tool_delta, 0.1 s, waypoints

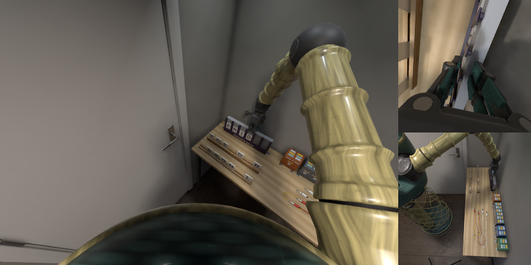R 372 760 712, 0 100 1, 67 -1 74, 24. Base. Head 2 48. Camera 1692, 0 74 67, 100 0 0

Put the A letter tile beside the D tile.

R502493491501500500500 B500500500 E503500
